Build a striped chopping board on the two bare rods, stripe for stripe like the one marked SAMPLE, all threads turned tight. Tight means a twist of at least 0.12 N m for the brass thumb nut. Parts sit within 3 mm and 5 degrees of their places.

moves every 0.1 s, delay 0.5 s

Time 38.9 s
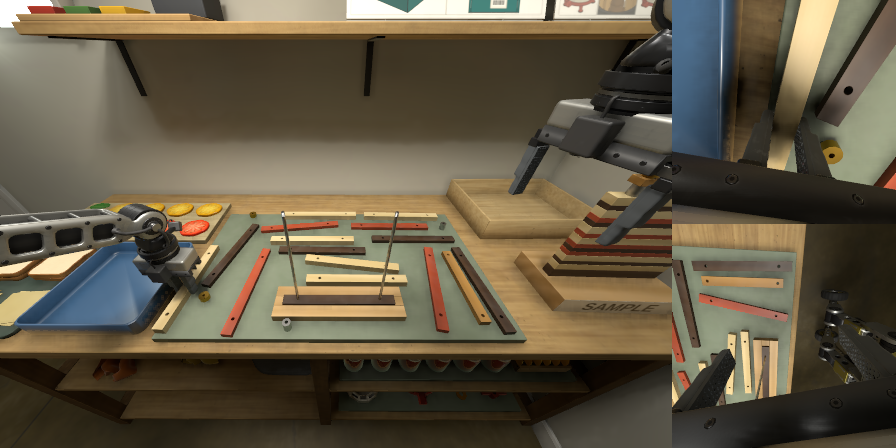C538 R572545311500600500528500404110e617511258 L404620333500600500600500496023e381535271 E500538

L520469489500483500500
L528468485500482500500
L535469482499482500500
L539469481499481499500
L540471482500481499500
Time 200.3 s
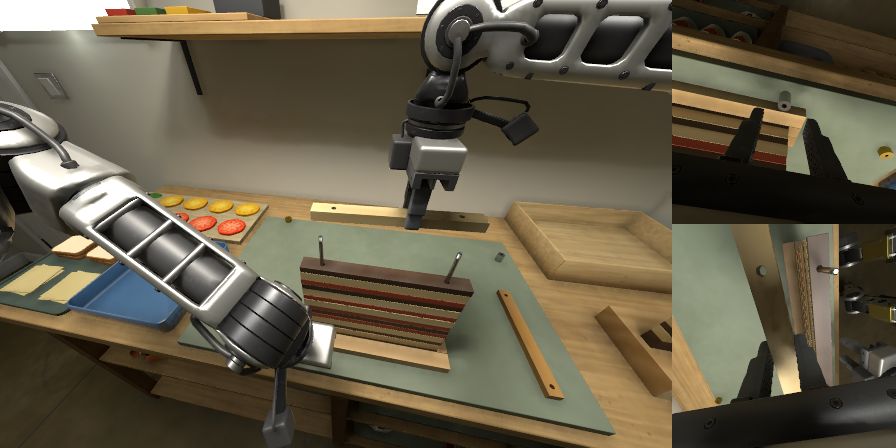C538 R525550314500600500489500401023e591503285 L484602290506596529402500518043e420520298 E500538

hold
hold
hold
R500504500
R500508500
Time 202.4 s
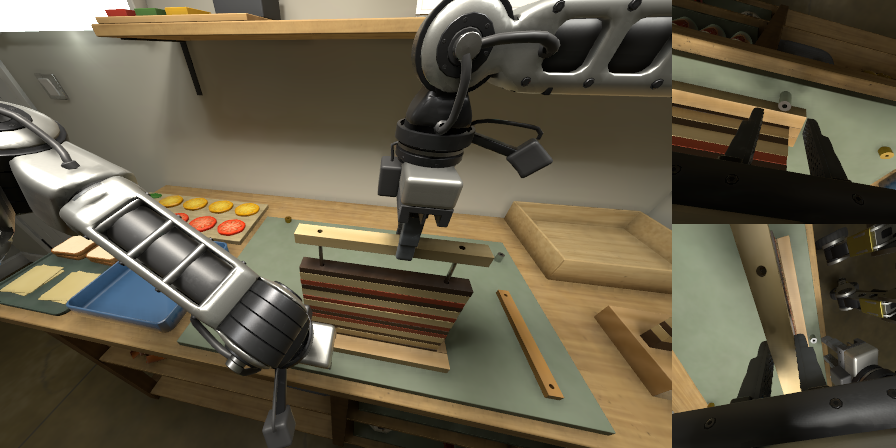C538 R520555303500600500482500402023e590502285 L484602290506596529402500518043e419520298 E500538

L500506514
L500513513
R500501501 L501519509
R500506500 L502522504
R500513500 L501521501
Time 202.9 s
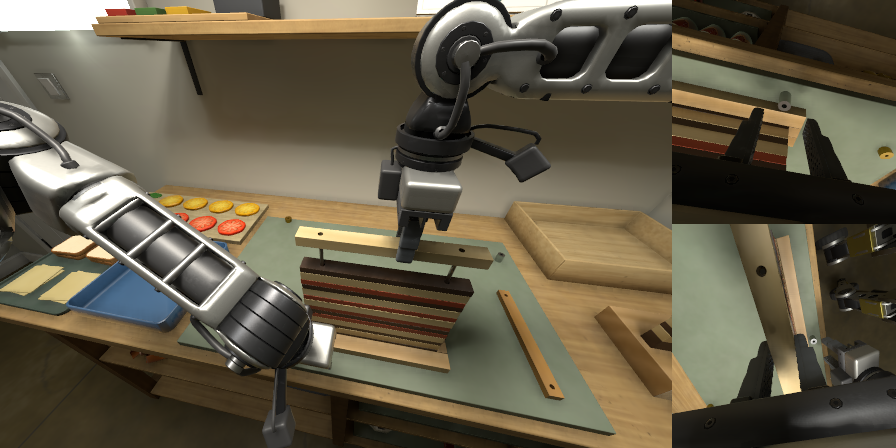C538 R521555303500600500483500402023e590502285 L484602290506596529402500518040e420520298 E500538

R500520500 L500520500
R500524500e501507503 L500519500
R500521500 L500516500
R500514500 L500511500
R500507499 L500506500
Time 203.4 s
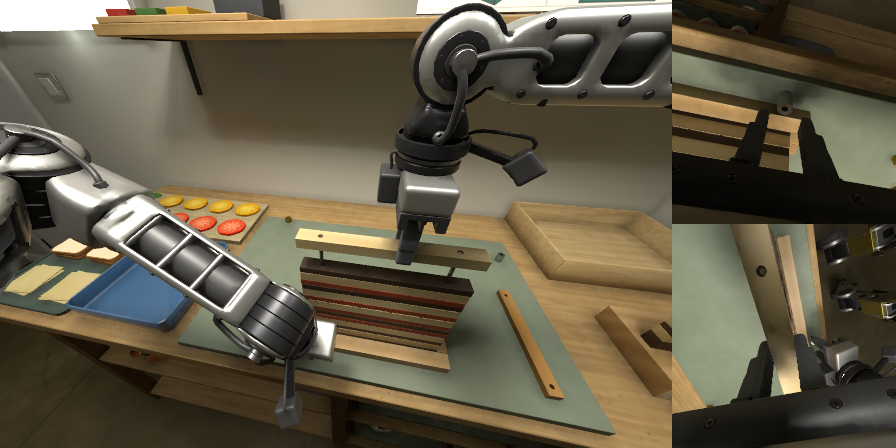C538 R520557303500600500483500402023e590502285 L485611295506595529402500518032e420525298 E500538

hold
L500500500
R500501500500500500517 L500500500500500500468
hold
hold
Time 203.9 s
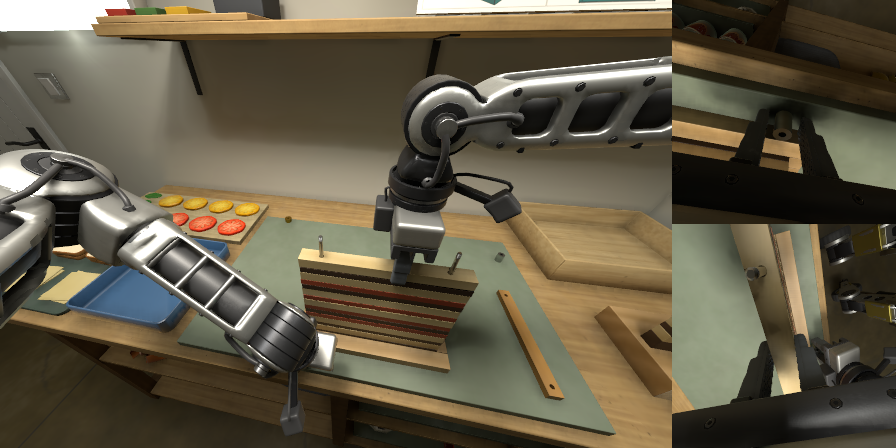C538 R520567303500600500483500402023e591506287 L485620295506595529402500518032e422532299 E500538

hold
hold
hold
R500492501 L500491500
R501483501 L500481500
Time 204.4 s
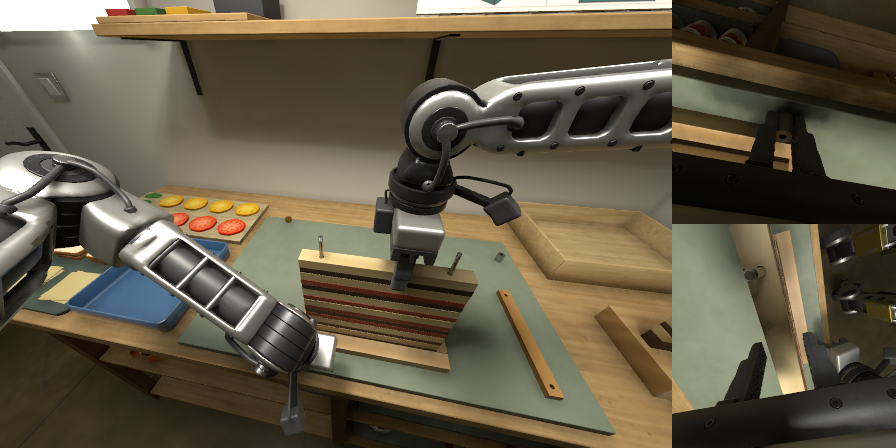C538 R520568303500600500483500402040e591506287 L485620295506595529402500518016e422532299 E500538

R504477503500498499500 L501469499500496500500
R510476507499495498500 L503459498500492500500
R522484516499492497500 L505456496500488501500e506471498
R532493524500491497500 L507459496500484501500e510473499
R539503528500491496500 L508462496500482500500e512477498
R541509530500491496503 L507464497500481500500e510478498
R541514529500491496500 L506465497500482500500e510479497
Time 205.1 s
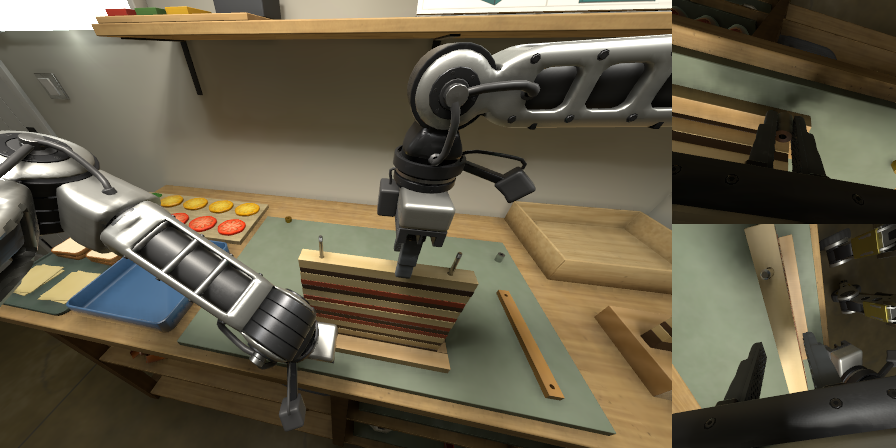C538 R522560304501600500485500401040e591504286 L485610295505595530401500514016e421527299 E500538

R541516528500491497500 L506465497500482500500
R541518527501491497500 L506465497500482500500
R540520526501491496500 L507466498500482500500
R540522524501491496500e509511495 L506467499500482500500
R540523523501491496500e509509494 L505467500500482500500
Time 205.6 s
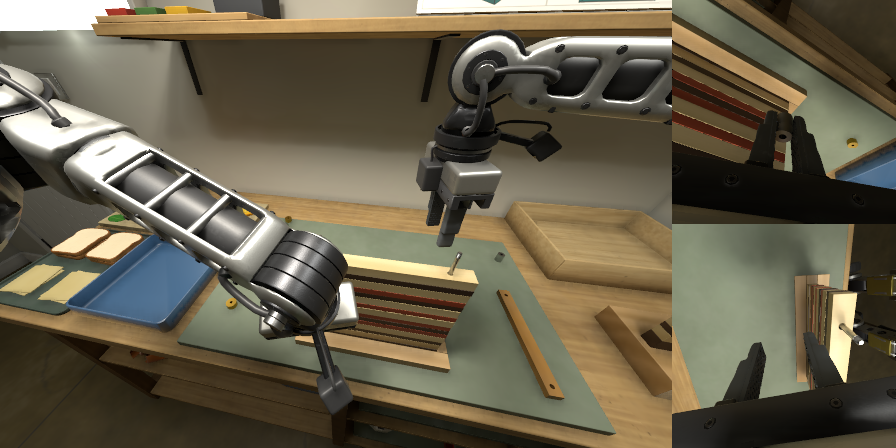C538 R541560318507600500502500400043e598508282 L488588293495595530402500483016e425513298 E500538

R540524521501490496500 L505467502500482500500
R540525520501490496500 L505468504500482500500
R541526520502491496500 L503470509500482500500
R540526520502491497500 L501472514500482500500
R540526520502490497500 L499477518500482500500
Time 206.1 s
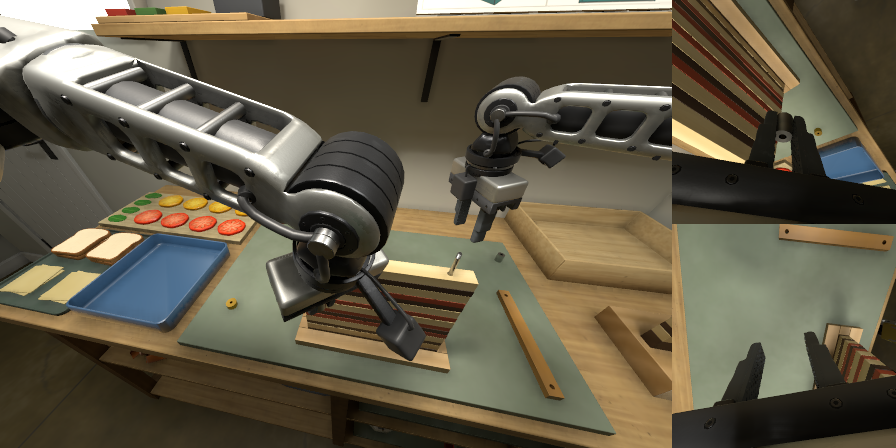C538 R565572334514599502520500402043e605516278 L492567292484595526415500447016e431501294 E500538

R540526521502490496500 L497483519500482500500
R540525521502491496500 L496488518500482500500e502493495
R539524521502491497500 L497491516500482500500e504489493
R538523521502491497500 L498492513501482500500e506487492
R534521520502491497500 L498493511501482500500e506491494
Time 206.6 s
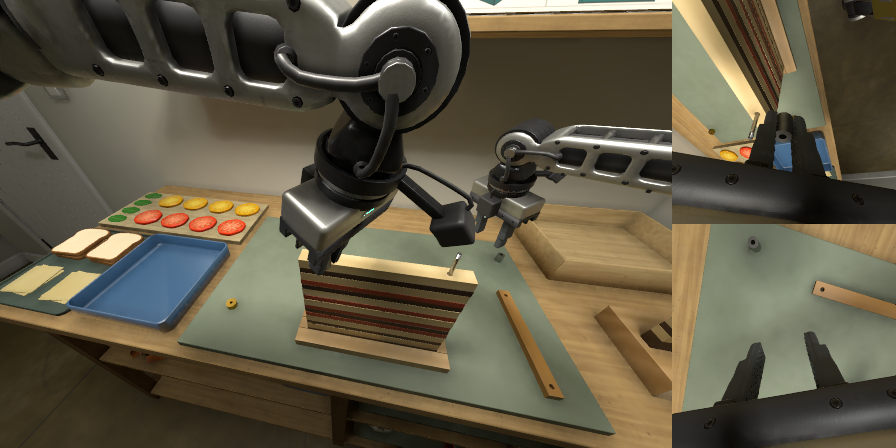C538 R585585344519598507536500407043e608522277 L493552297477595519436500424016e434495291 E500538

R525516515502493498500 L498496509500484500500e505497498
R516510510501496498500 L499500508500486500500
R508504506501498499500 L499505505500490500500
L500508502500495500500
L500506500500498500500
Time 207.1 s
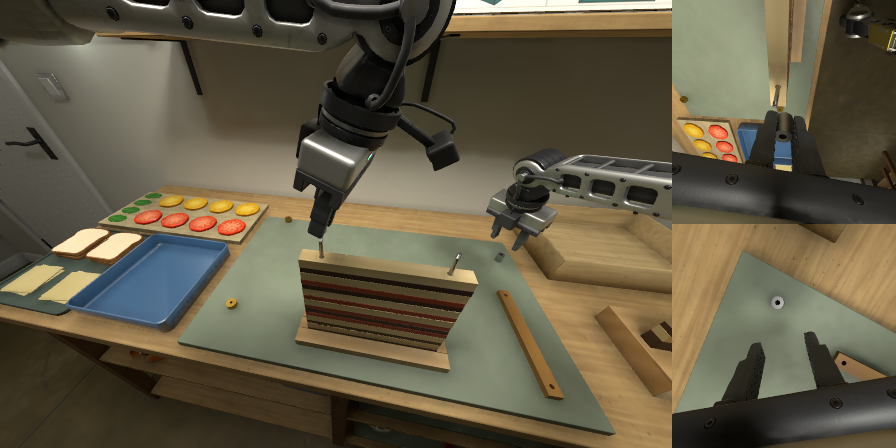C538 R609599356523596514553500415043e607530279 L491546306472595509469500405016e436489288 E500538

hold
hold
hold
L501505500
L501510499
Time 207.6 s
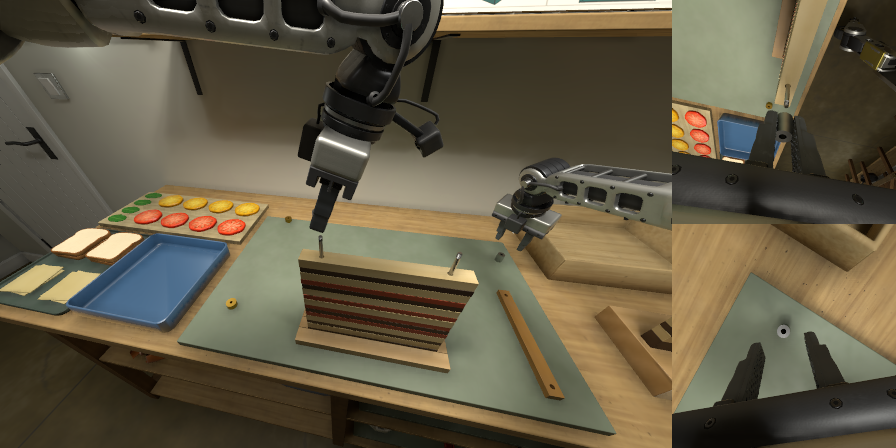C538 R613602359524596516557500418043e606532280 L491547308471595504484500401016e437490288 E500538

L501510499
L501508500
L500506500
L500506500
L499505500
L498504499
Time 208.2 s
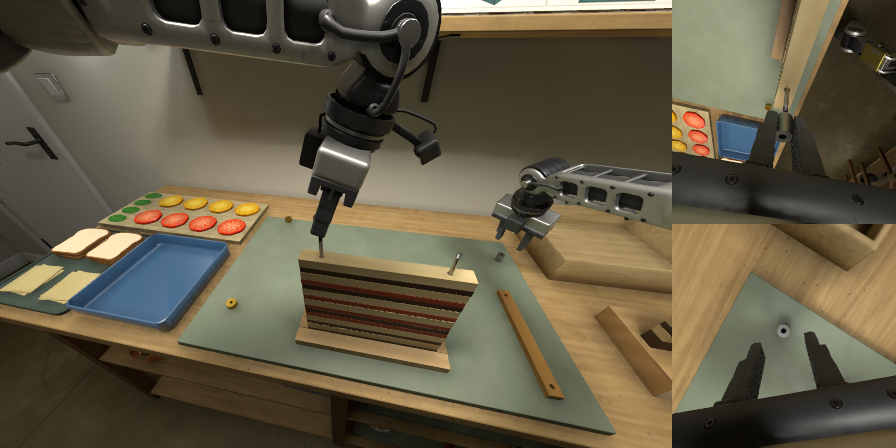C538 R613602359524596517556500417043e606532280 L491550308471595505485500401016e438491289 E500538

L499503500
L502502501
L503502502
hold
L501501500
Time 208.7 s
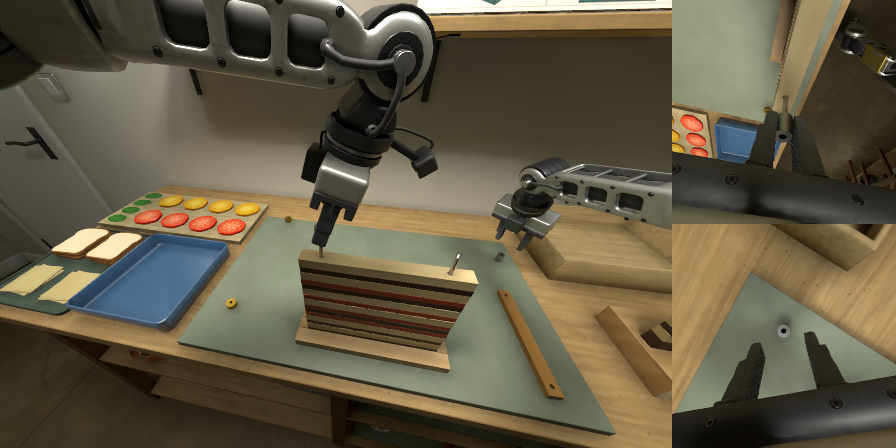C538 R613602359524596517556500417043e606532280 L491554308471595505485500401016e437493290 E500538

L500501499
L500501499
hold
hold
R503504503500500500489
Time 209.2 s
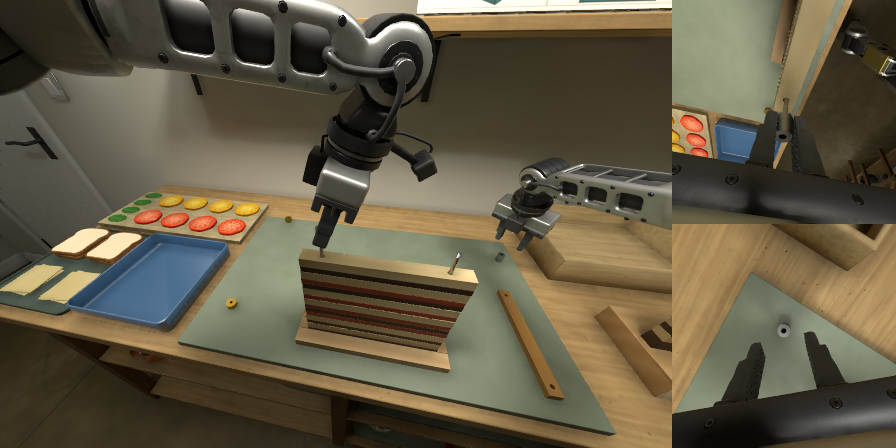C538 R613602359524596516556500417043e606532280 L492554308470595505485500401016e438493290 E500538

R506508507
R506515506
R503521503
R502522501
R500520500 L500501500
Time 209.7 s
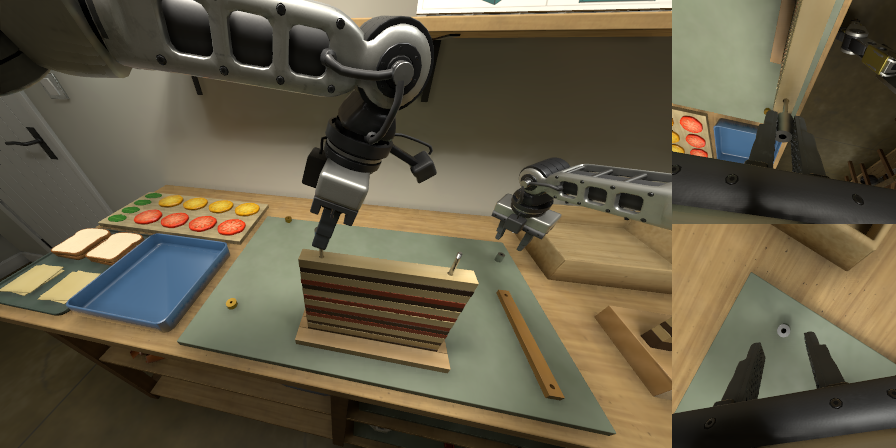C538 R614602359524596517556500417043e606532280 L492555308471595505485500401016e438493291 E500538

R500519499 L500508500
R500517500 L500516500
R500514500 L500518500
R500511500 L500515500
R500506500 L500509500
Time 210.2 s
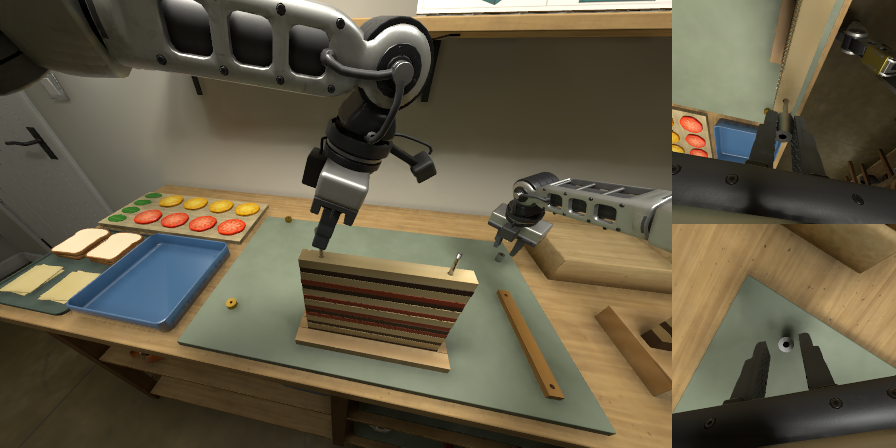C538 R616612361524596516556500417032e603537283 L492555308471595505485500401016e438493291 E500538

L500503500
hold
R500500500500500500468 L500501500500500500518
hold
hold
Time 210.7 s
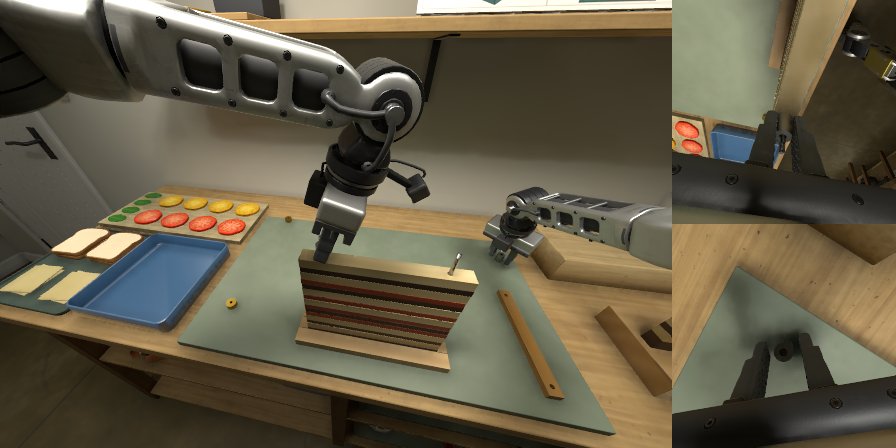C538 R616619361524596516556500417032e601541284 L492562308471595504485500401016e438496292 E500538

hold
hold
hold
R500492500 L500491500
R500483500 L500481500
